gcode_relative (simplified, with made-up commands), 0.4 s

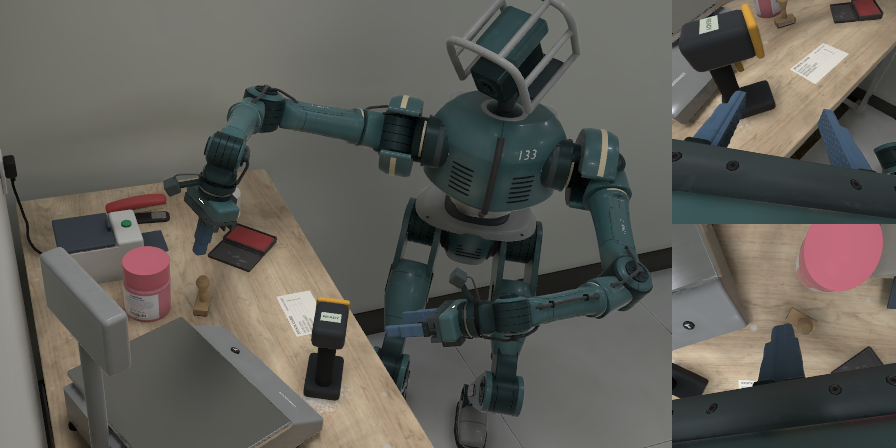R 496 -529 943, 14 -19 -97, -65 -76 5, 0. L 527 -130 883, -12 -89 -44, -91 28 -32, 76. Camera 1659 -121 1890, -81 -11 -58, -20 98 9

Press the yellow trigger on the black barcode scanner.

T1 G91 G1 X-52.8 Y-76.0 Z16.9 A1.9 B0.7 C-7.6 S0.7
T2 G91 G1 X21.3 Y-16.8 Z-8.6 A-8.4 B8.0 C8.8 S76.0
